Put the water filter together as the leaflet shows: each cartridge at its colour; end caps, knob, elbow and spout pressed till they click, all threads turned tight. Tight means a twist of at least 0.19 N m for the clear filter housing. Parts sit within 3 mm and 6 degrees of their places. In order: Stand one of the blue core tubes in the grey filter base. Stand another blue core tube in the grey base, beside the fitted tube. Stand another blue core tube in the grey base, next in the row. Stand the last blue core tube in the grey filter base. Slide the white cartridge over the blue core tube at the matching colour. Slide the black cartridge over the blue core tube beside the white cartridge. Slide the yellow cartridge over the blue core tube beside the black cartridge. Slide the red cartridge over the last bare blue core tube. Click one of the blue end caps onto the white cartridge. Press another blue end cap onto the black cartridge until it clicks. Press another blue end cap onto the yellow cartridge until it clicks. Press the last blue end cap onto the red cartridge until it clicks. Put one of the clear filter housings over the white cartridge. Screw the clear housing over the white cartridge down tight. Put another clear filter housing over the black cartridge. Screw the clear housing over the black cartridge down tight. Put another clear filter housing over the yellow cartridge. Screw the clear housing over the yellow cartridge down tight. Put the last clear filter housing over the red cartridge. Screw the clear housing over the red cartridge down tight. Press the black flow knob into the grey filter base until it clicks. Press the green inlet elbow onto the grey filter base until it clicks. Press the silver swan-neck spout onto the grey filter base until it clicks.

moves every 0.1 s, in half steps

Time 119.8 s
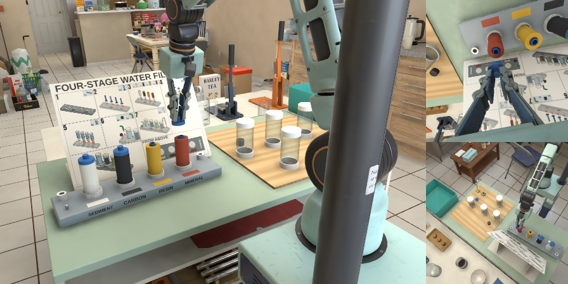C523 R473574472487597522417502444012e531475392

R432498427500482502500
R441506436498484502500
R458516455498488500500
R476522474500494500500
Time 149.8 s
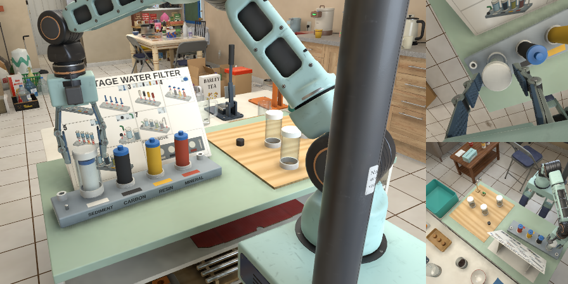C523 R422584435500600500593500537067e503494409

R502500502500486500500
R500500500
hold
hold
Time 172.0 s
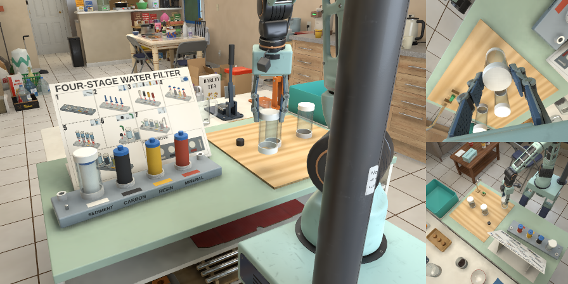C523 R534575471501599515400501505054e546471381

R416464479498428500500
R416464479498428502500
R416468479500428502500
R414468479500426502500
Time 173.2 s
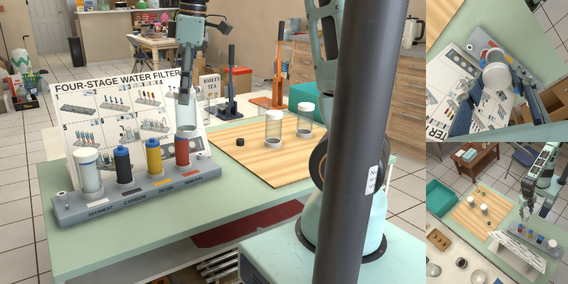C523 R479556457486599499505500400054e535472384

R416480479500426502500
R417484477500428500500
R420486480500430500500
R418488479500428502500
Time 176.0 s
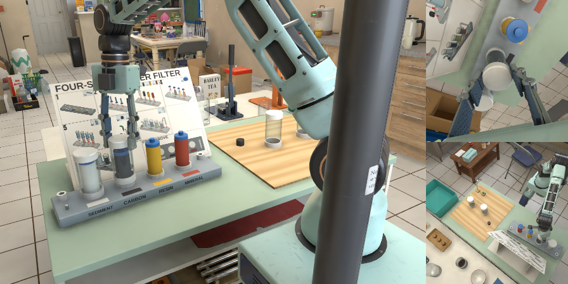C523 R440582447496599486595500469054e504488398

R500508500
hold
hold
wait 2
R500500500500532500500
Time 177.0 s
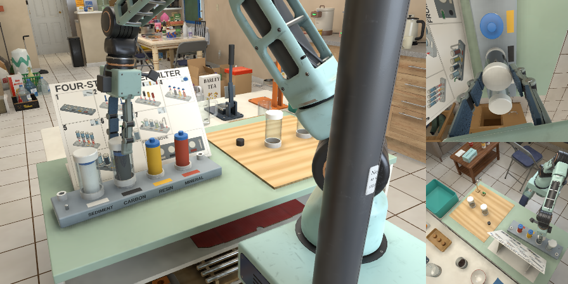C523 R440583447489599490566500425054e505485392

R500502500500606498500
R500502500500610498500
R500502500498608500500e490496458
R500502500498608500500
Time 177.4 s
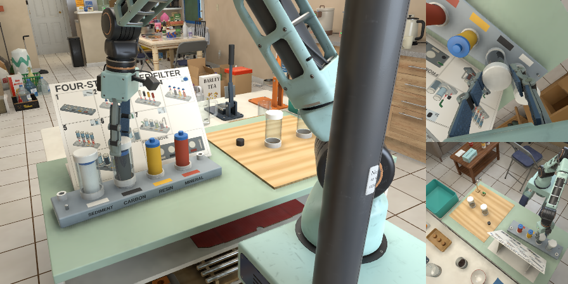C523 R440583446486599503480500402054e506483384

R500502500498608500500
R500502500498608500500
R500502500498608500500e465520462
R500502500498610502500
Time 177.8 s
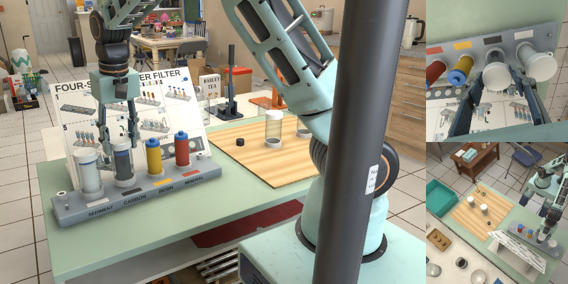C523 R440584446492599511421500439054e500486375

R500502500500610502500
R500502500500606502500e452538470
R500502500500608500500
R500502500500608500500
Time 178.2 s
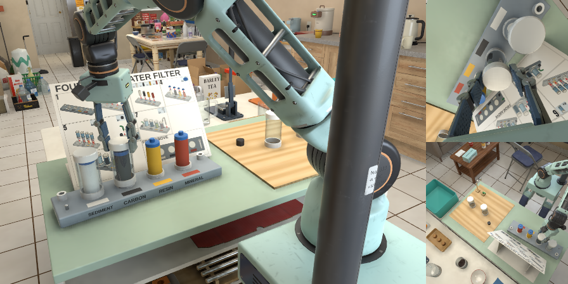C523 R440584446504599513404500528054e489494369

R500502500500608500500
R500502500500610500500
R500502500500608500500e461548506
R500502500500606500500
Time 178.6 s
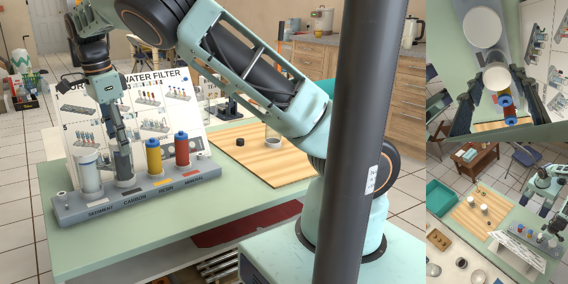C523 R440584446512599506455500589054e481504370

R500504500500608498500
R500504500500596498500
R500504500500578500513
R500504500500544500500
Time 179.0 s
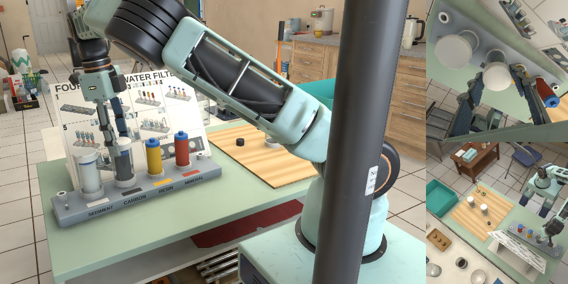C523 R440584447513599497525500597055e476510374

hold
hold
R500498500500494500500
R500500500500466502500
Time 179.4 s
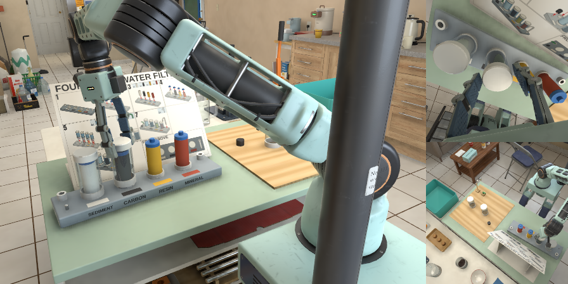C523 R440584446513599496529500596067e476511374

R500500500501434504500e511482481
R502498498501410504500
R500498498501392504500
R500498500499386504500
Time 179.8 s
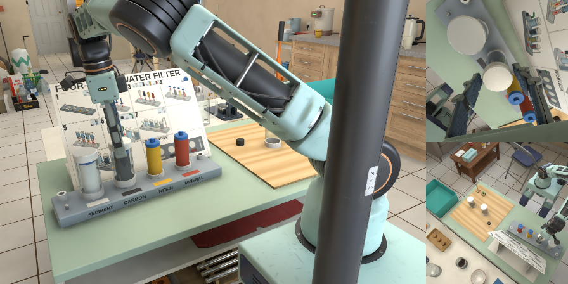C523 R440584446510599504465500594067e480504370

R502500500497388504500
R502500500498386502500e538458506
R502498500498388502500
R500500498496388501500
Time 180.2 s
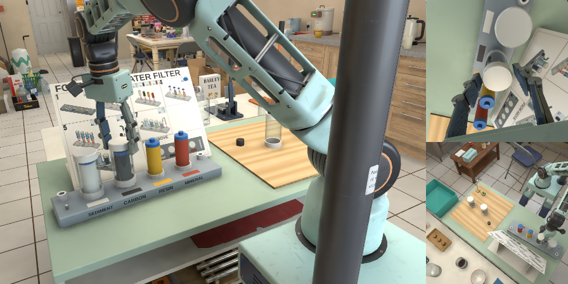C523 R440584446504600508411500545067e489495372

R500498502496386501500e534472528
R500498502496388499500
R500500500496388497500
R500500500496386497500
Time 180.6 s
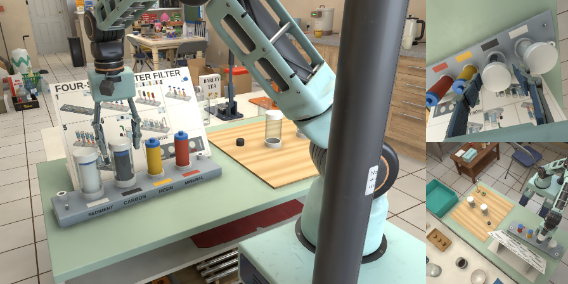C523 R440584446498600504413500450067e496489379

R500498500496390497500e514494528
R500498500497388495500
R500500500499386496500
R500500502500386498500
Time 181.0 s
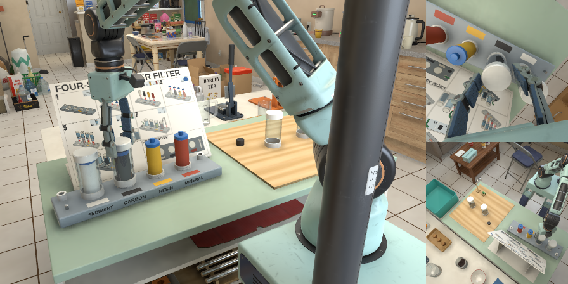C523 R440584446499600500480500402067e499488385

R500500500500386498500
R500500500500386498500e510498516
R500500500500388498500
R500500498500386500500
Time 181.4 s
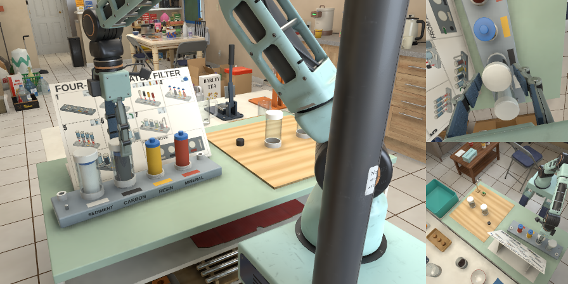C523 R440584446501600500562500422067e501487390

R500500500500386500500
R500500502502388500500
R500500500502390500500e512494512
R502500500500400500500
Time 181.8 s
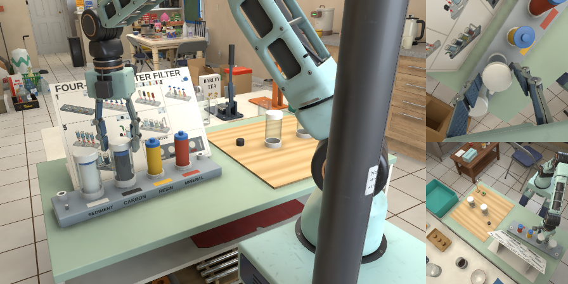C523 R440584447500600501600500496067e505486394

R500500500500420500480
R500500500500454500500
hold
hold
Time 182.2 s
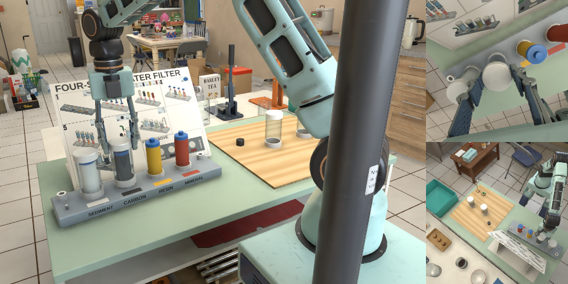C523 R440584446500600501594500534055e506486395

hold
R500500500500500500500
R500500500500504500500
R500500500500532500490
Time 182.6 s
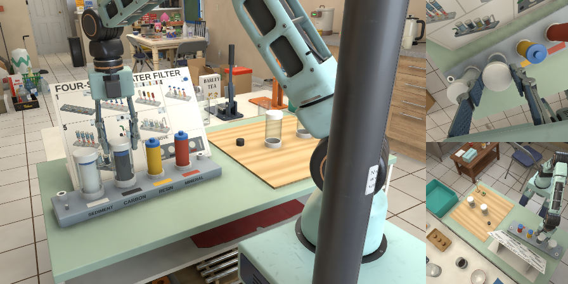C523 R440584446500600501595500530055e506486395

R502500500500562500500
R502500500498586500500e486504484
R500500500498600500500
R500500500500606500500
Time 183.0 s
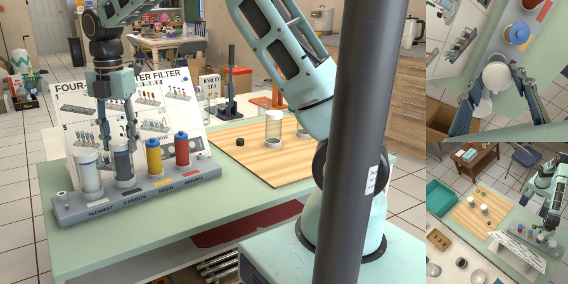C523 R440584446500600500596500473054e504487392

R500500500500606500500
R500500500500606500500
R500502500500606500500e483506479
R500502500500606500500
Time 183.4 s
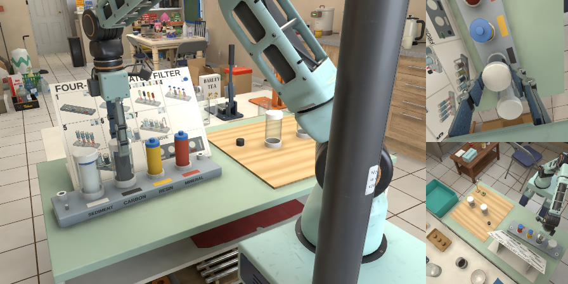C523 R440584446500600500537500407054e501488389

R500502500500604500500
R500502500500606500500
R500502500500608500500e481510479
R500502500498606500500
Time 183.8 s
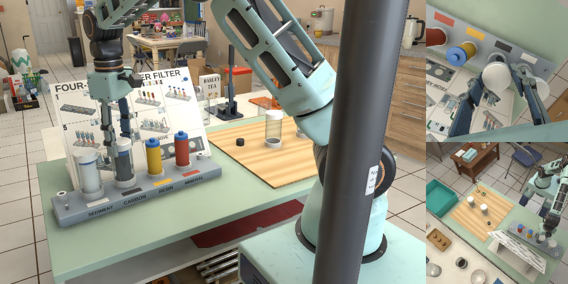C523 R440584446500600500458500409054e497489385

R500502500498604500500
R500502500498606500500
R500502500498606500500e479512479
R500502500500606500500
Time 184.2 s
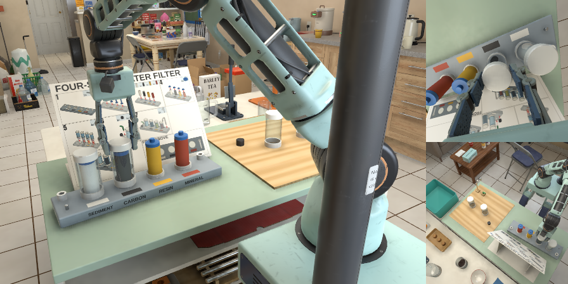C523 R440584446500600500409500458054e493492381

R500502500500608500500
R500502500500606502500
R500502500500606502500e479518479
R500502500500608500500
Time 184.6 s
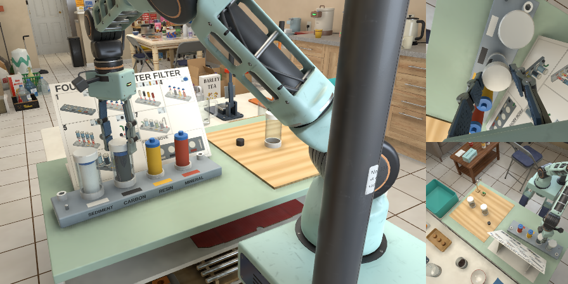C523 R440584446500600499407500538054e489495376

R500502500500604500500
R500502500500604500500
R500502500500602500500e477524478
R500502500500592500500
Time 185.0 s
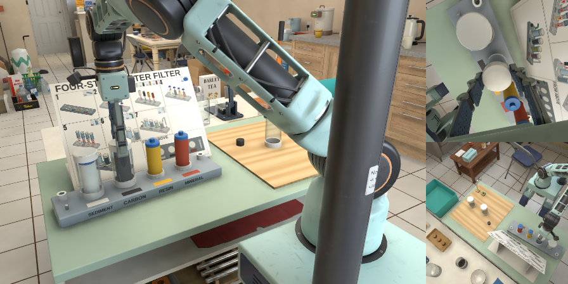C523 R440584446499600500463500593054e484499372

R500502500500574500500
R500502500500544500500
R500502500500514500500
hold
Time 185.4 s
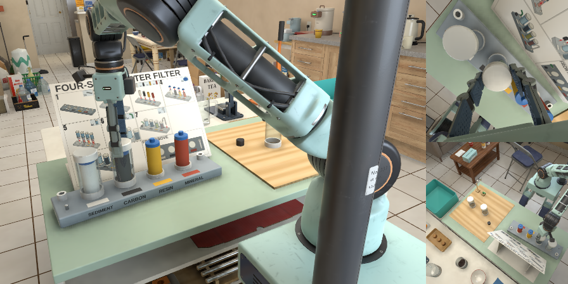C523 R440584446499600500498500600054e482502370

hold
R500502500500500500513
hold
hold
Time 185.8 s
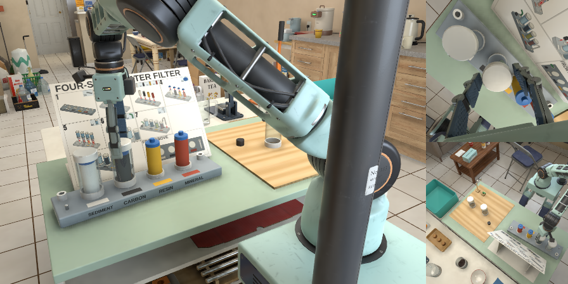C523 R440584446499600500498500600067e482502370

hold
R500500500500482500500
R500500500500452500500
R502498500500426500500e513486510
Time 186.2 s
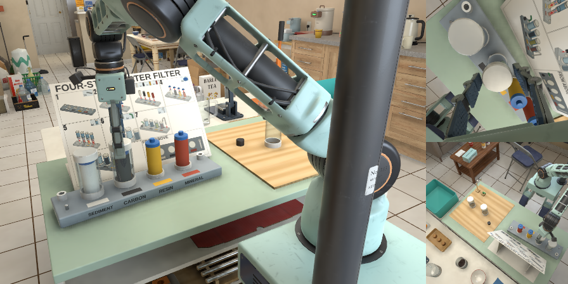C523 R440584446499600500474500597068e483500371

R500498500502408500500
R500500500502396500500
R500500500500396500500
R500500502500394500500
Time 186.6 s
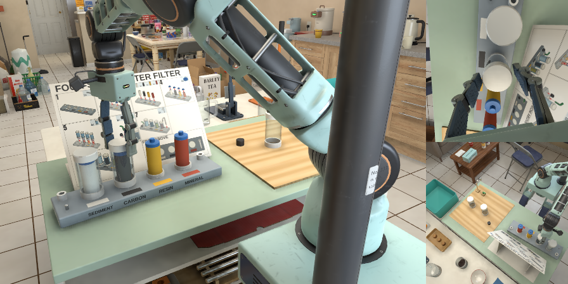C523 R440585446500600500413500550068e488496375

R500498500500392500500e517484519
R500498500500394500500
R500500500500394500500
R502500500502396500500
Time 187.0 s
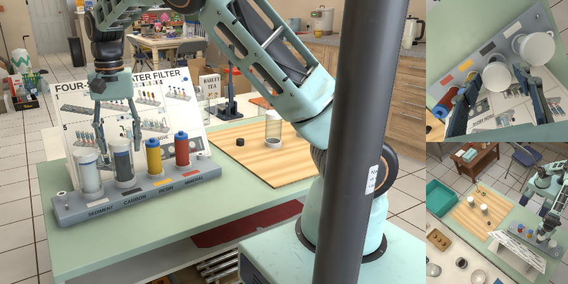C523 R440584447500600499404500471068e492492380

R500500500502394500500
R500500500500394500500e514492516
R500500502500394500500
R500500500500394500500
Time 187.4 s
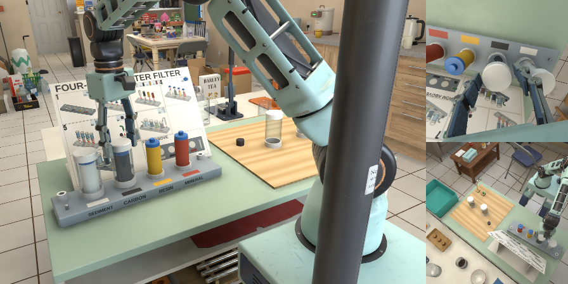C523 R440585447500600500455500411068e496490384

R500500500500394500500
R500500500500394500500
R500500500500396500500e514494514
R500498500502392500500
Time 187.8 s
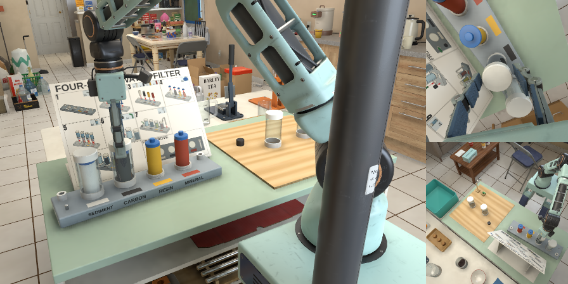C523 R440584447500600500534500406068e500488388

R500500500502392500500
R502500500500396500500
R500500500500396500500
R500500500500394500500e510498512
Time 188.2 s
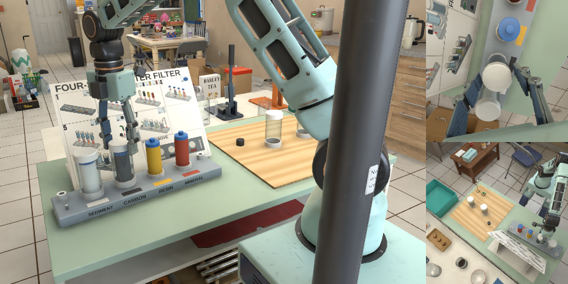C523 R440584447500600500591500459068e503487392

R500500500500396500500
R500500500500400500500
R500500500500414500500
R500500500500440500479
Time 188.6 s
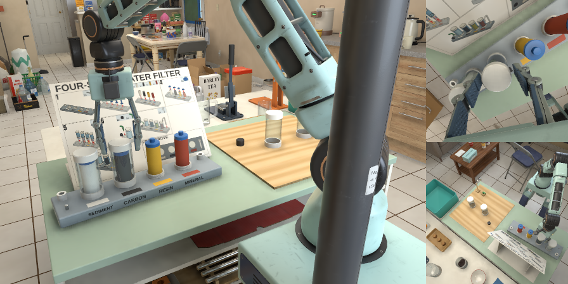C523 R440584446500600500596500528068e506486395

R500500500500474500500
R500500500500494500500
hold
hold
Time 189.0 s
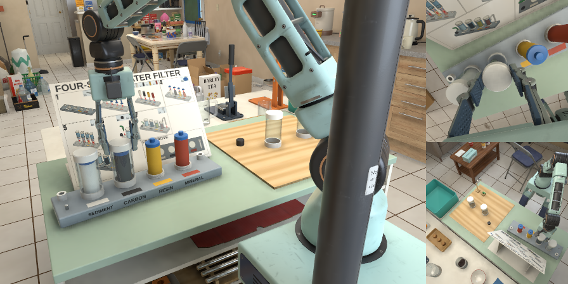C523 R440584447500600500594500534054e506486396

hold
R502500500500518500500
R502500500500548500490
R500500500500574500500
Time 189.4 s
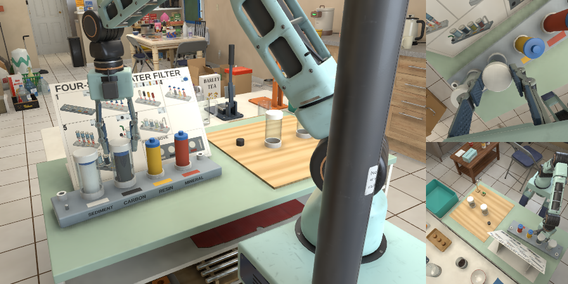C523 R440584447500600500599500511054e506486395

R500500500500594500500e485502479
R500500500500604500500
R500502500500608500500
R500502500500608500500
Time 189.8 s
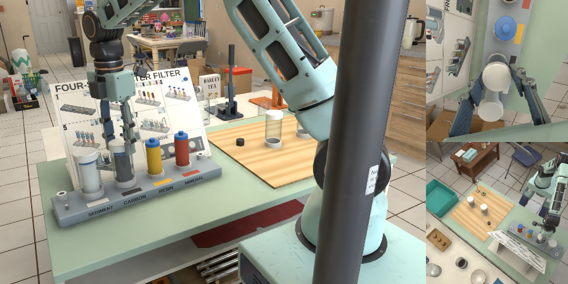C523 R440584447500600500578500437054e503487391

R500502500500606500500
R500502500500606500500e483506479
R500502500500604500500
R500502500500606500500
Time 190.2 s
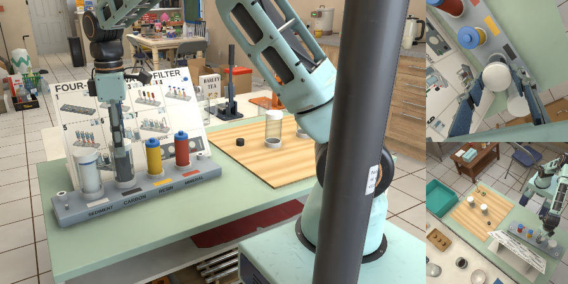C523 R440585446500600500509500400054e500488387

R500502500498608500500
R500502500498608500500e479512479
R500502500498608500500
R500502500498604500500
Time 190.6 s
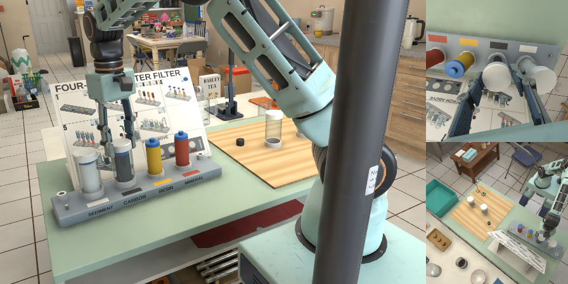C523 R440585446500600500440500420054e496490383

R500502500498604500500
R500502500498606500500e479514481
R500502500500606500500
R500502500500606500500
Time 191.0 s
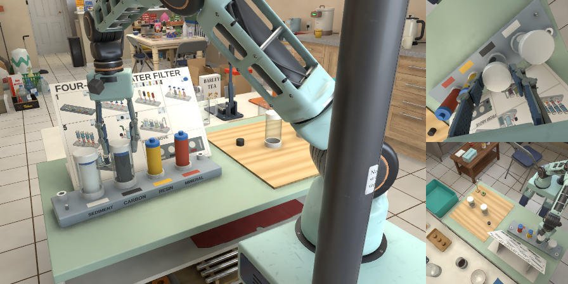C523 R440585446500600500400500496054e491493379

R500502502500608500500
R500502500500608500500e477520476
R502502500500608500500
R502502500500606500500
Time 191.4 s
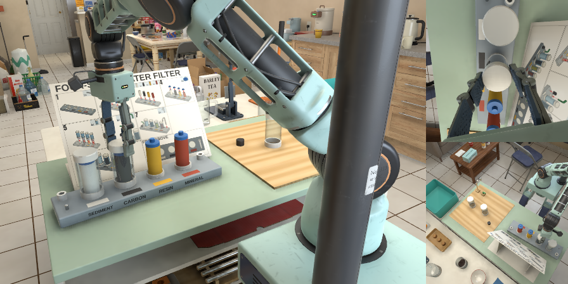C523 R440585446500600499430500571054e487497375

R502502500500604500500e477522478
R502502500500598500500
R502502500500586498500
R502502500500560498500
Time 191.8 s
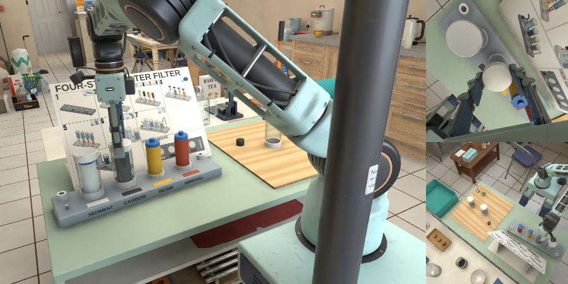C523 R440585446499600500485500599054e483501371

R502502500500528498500
hold
hold
R502502500500500500514
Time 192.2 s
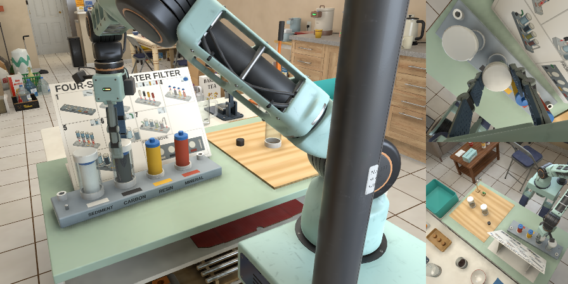C523 R440585446499600500498500600054e482502370

hold
hold
hold
R498500500500494498500
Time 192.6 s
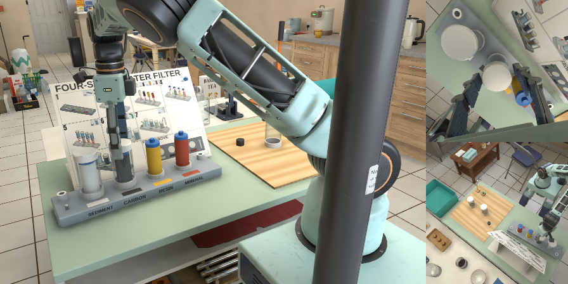C523 R440585447499600500497500600068e482502370

R500500500500468498500
R500500500500438500500
R500498500500414502500e516482513
R500500500500400500500
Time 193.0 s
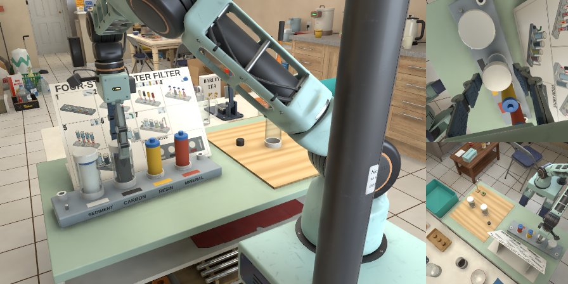C523 R440585447500600500448500586068e484499372

R500500500500396500500
R500498500502394500500
R500498500502394500500e522482517
R500500500500392500500
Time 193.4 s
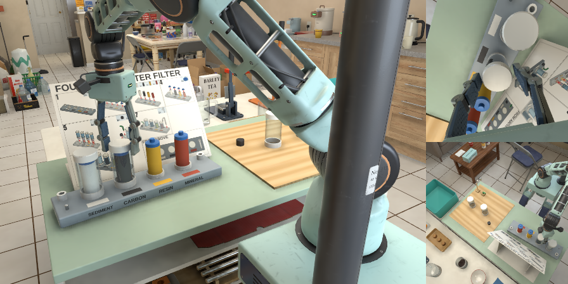C523 R440585446500600500402500521068e489495376

R500500500500394500500
R500500500500394500500e517486519
R500500500500394500500
R500500500500392500500
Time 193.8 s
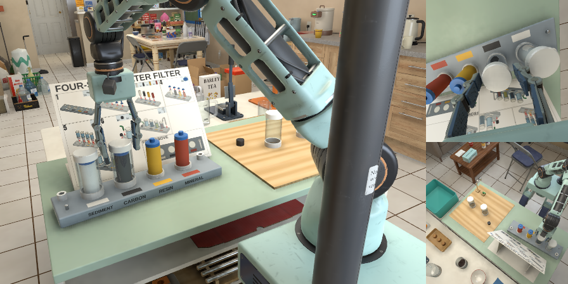C523 R440585446500600500412500453068e493491381

R502500500500392500500
R500500500500396500500e514492516
R498500500500396500500
R500498500500396500500
